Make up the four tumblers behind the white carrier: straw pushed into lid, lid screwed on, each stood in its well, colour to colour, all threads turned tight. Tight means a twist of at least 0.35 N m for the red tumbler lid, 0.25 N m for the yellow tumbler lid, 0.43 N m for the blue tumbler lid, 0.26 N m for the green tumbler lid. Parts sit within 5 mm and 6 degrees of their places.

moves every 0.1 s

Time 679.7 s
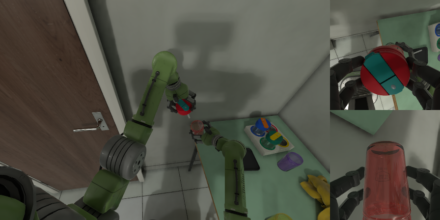C547 R545662370467551579422532446056t519466646i518537646m482535646r482467646e553639244 L523617367535593514593467486062t519538646i518461646m482464646r482537646e473592295

R473480513505507496500 Li504554476m505550478r505449477
R485487505503504498500 Li504554476m505550478r505449477
R494493501 Li504554476m505550478r505449477
Li505554476m505550478r505449477
Li505554476m505550478r505449477
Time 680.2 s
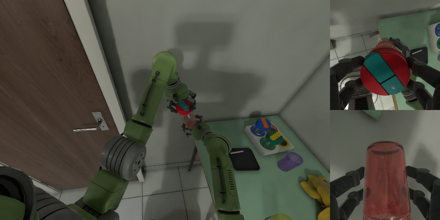C547 R538656373475548584419537454056t519466646i518537646m482535646r482467646e552638244 L523617367535593514593467486062t519538646i518461646m482464646r482537646e473592295

Li505554476m505550478r505449477
Li505554476m505550478r505449477
R499499499 L500500499500499500500i505554476m505550478r505449477
R496493499 L503505497502493501500i505555476m505550478r505449477
R494485500 L507511496504487502500i505555476m505550478r505449477
R492480499500499500500 L511518495507488503500i505554476m505550478r505449477
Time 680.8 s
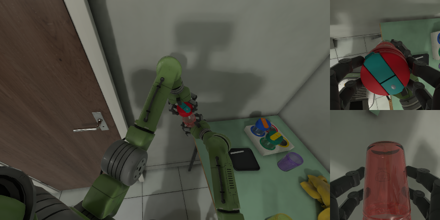C547 R536652374474548584420537454056t519466646i518537646m482535646r482467646e552637245 L525620367531593521595469496062t519538646i518461646m482464646r482537646e474595292

R492481499 L512522497508493504500i505554476m505550478r505449477
R495487499 L509521498506497504500i505554476m505550478r505449477
L506516500i505555476m505550478r505449477
L504511501i505555476m505550478r505449477
L503507501501500500500i505554476m505550478r505449477
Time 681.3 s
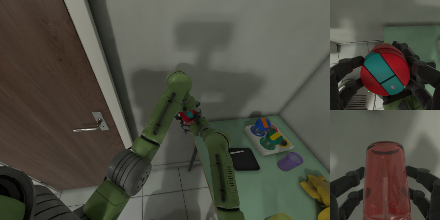C547 R535648374474548583420537453056t519466646i518537646m482535646r482467646e552636246 L529629367526592528596473499062t519538646i518461646m482464646r482537646e476602289

L501503500t498462487i505554476m505550478r505449477
L500502499i505554476m505550478r505449477
L499501500i505554476m505550478r505449477
L498500502i505554476m505550478r505449477
L497499504i505554476m505550478r505449477
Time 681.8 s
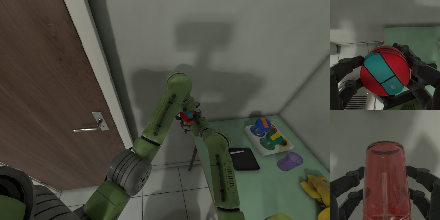C547 R535648374474548584420537453056t519466646i518537646m482535646r482467646e552636246 L529631368526592529596473498062t519539646i518461646m482463646r482537646e477603289

L497500504i505554476m505550478r505449477
L498501503497501498500i505554476m505550478r505449477
L498502502494503496500i505554476m505550478r505449477
L499502502492504495500i505554476m505550478r505449477
L499503502492503495500i505554476m505550478r505449477
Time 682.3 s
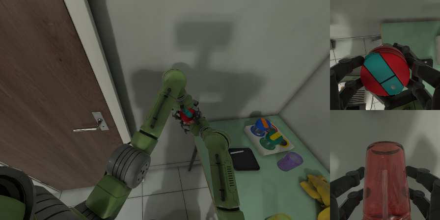C547 R535648374474549583420537453056t519466646i518537646m482535646r482467646e552636246 L529632370532593519595468497062t518538646i518461646m482463646r482537646e476601293

L500503501494502497500i505555476m505550478r505449477
L501504500496502498500i505555476m505550478r505449477
L502505499i505554476m505550478r505449477
L502505499i505554476m505550478r505449477
Rm501449477 L502503499i505554476m505550478r505449477
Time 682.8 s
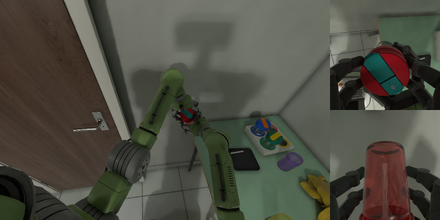C547 R535649374474549583420537453056t519466646i518537646m482535646r482467646e552636246 L530634370534593514594466497062t518538646i518460646m482463646r482537646e476600295

L501503499i505555476m505551478r505449477
L501502499i505555476m505551478r505449477
Li505555476m505551478r505449477
Li505555476m505551478r505449477
Li505555476m505551478r505449477
L500501499500501500500i505555476m505551478r505449477
R498497499500499500500 L500501499502505500500i505555476m505551478r505449477
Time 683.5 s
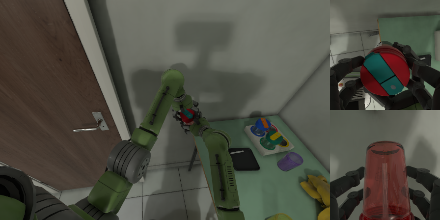C547 R535649374474549583420537453056t519466646i518537646m482535646r482467646e552636246 L530635370534593514594466496062t518538646i518460646m482463646r482537646e476600295

R498497499500498500500 L500501499504511501500i505555476m505551478r505449477
R499497499500497499500 L500502498507518502500i505555476m505551478r505449477
R499497498499495499500 L500502498509525504500i505555476m505551478r505449477
R499496499498494499500 L500501499512534505500i505555476m505551478r505449477
R499496499498493499500 L500501499515540506500i505555476m505551478r505449477e502509504
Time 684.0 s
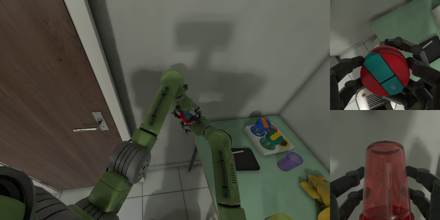C547 R535649374469551580423536447056t519466646i518537646m482535646r482467646e552636248 L530635370535593514587474459062t518538646i518460646m482463646r482537646e476602296

R499497499498492499500 L499502500517544506500i505555476m505550478r505449477
R499497499498492499500e502492510 L499502500517547507500i505555476m505550478r505449477e500508503
R499495500498492499500e501490506 L499500500518548507500i505554476m505550478r505449477e502509506
R499497499498492499500e503492511 L500502500518549507500i505554476m505550478r505449477
R499498499497491499500 L500503500518549507500i505554476m505550478r505449477
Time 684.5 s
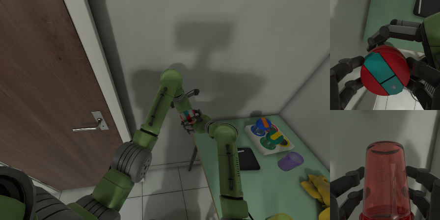C547 R535648374460556573431535436056t519466646i518537646m482535646r482467646e553633253 L529634370535593514528504404062t518539646i518461646m482463646r482537646e476606297

R499495500497491499500 L500500501518548507500i505554476m505550478r505449477
R499496499497491499500 L500501500518548508500i505554476m505550478r505449477
R499497499498492499500 L500500500519549508500i505554476m505550478r505449477
R500497498498492499500i501446474m501449477r501549477 L500500500519549507500i505554476m505550478r505449477
R500497498497491499500t499537485i501446474m501449477r501549476 L500500500518549507500i505554476m505550478r505449477
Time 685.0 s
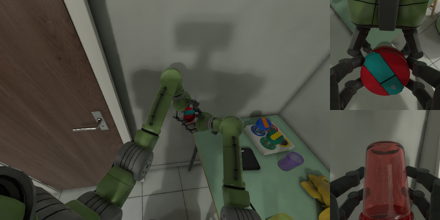C547 R534648373450561562444532424056t519466646i518537646m482535646r482467646e555630259 L529634371535593514437534430062t519539646i518461646m482464646r482537646e477609299

R499497499497491499500 L500499500518548507500i505554476m505550478r505449477
R499497499497492499500i501446474m501449477r501549476 L500499501519548507500i505554476m505550478r505449477
R499498499497492499500i501446474m501449477r501549477 L500500500519548507500i505554476m505550478r505449477
R499497498497491499500i501446474m501449477r501549476 L500499500519549507500i505554476m505550478r505449477
R500497498497491499500i501446474m501449477r501549476 L501498500518549507500i505555476m505550478r505449477
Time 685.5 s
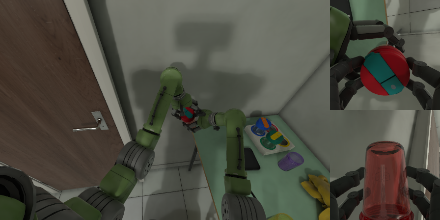C547 R534648373444565552455529416056t518465646i518537646m482535646r482467646e557627267 L530634371535593514406535505062t519539646i518460646m482463646r482537646e478611301

R500498498498491499500 L501498499518549507500i505555476m505550478r505449477
R500498498498492499500 L501499499519548507500i505555476m505550478r505449477
R499499498497492499500 L501499499519548507500i505555476m505551478r505449477
R499498499497491499500 L501499499519548507500i505554476m505551477r505449477
R499499498498491499500 L500499499519549507500i505555476m505551477r505449477
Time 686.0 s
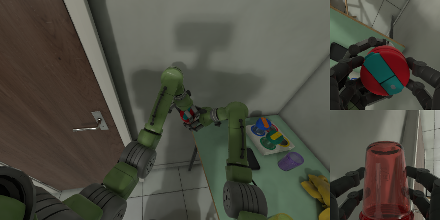C547 R534648373438569539469524408056t518465646i518537646m482535646r482467646e559622274 L530633371535593514451505587062t519538646i518460646m482463646r482537646e479614303

R499499498498491499500 L500499499519549507500i505555475m505551477r505449476
R499499498497491499500 L500499498519549507500i505554476m505551477r505450477
R500499498497491499500 L500499498519548507500i505554476m505551477r505450477
R500499498498492499500 L500499498518547507500i505554476m505551477r505450477
R499499498499493499500 L500498498515539506500i505554476m505551477r505450477
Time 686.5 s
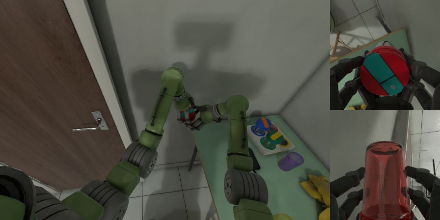C547 R534647373435571526483520404056t518465646i518537646m482535646r482467646e560618281 L530633370534593513534474591062t519538646i518460646m482463646r482537646e480616303

R499499498499495499500 L499499499511529504500i505555476m505551477r505449477
R499499498499496499500 L499499499508520502500i505555476m505551477r505449477
L499498499506515502500i505555476m505551477r505449477
R499500497499497500500 L499499499504510501500i505554476m505551477r505449476
R499500497 L499499499503507501500i505555476m505551477r505449477
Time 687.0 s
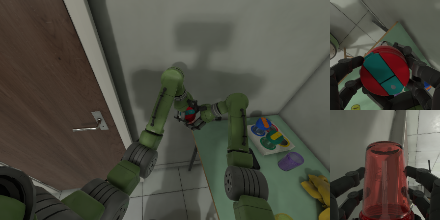C547 R534647373435572523486519403056t518465645i518537646m482535646r482467646e561616283 L530633370534593513557468575062t519538646i518460646m482463646r482537646e480617304

L499499499503506500500i505555476m505551477r505449477
R499499498500497500500 L499499499503506500500i505555475m505551477r505449476
Ri501446473m501449477r501549476 L499499499503505500500i505555476m505551477r505449477
Ri501446473m501449477r501549476 L499498499502505501500i505555476m505551477r505449477
Ri501446474m501449477r501549477 Li505555476m505551477r505449477e502506505
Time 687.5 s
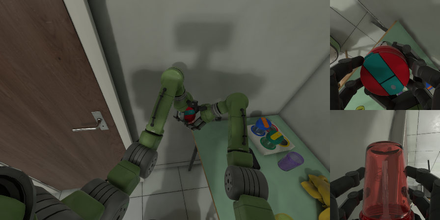C547 R534647373435572523487519403055t518466645i518537646m482535646r482467646e561616284 L530633370534593513562467571062t519538646i518460646m482463646r482537646e480617304

Ri501446474m501449477r501549477 L499499499502503500500i505555475m505550477r505449476
R499500498i501446474m501449477r501549477 L499499499i505555475m505551477r505449476
Ri501446474m501449477r501549477 Li505555475m505551477r505449476
Ri501446474m501449477r501549477 Li505555475m506551477r505449476
Ri501446474m501449477r501549477 Li505555476m506551477r505449477 B500500495
Ri501446474m501449477r501549477 Li505555476m506551477r505449477 B501501485
